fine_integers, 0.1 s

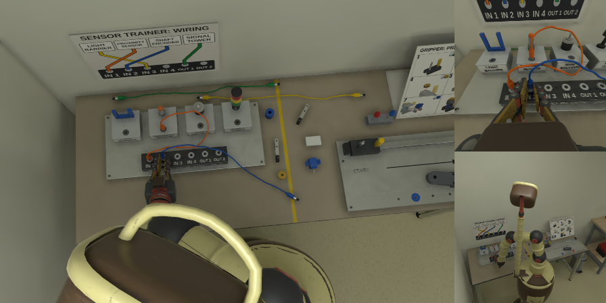R 348 457 72, 75 31 -58, 39 -92 1, 13. Camera 78 146 1485, 25 8 -96, 30 -95 0
34775,45722,7183,-25905,-5335,-13416,1347

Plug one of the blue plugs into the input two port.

34700,45322,6115,-26072,-5379,-13221,0
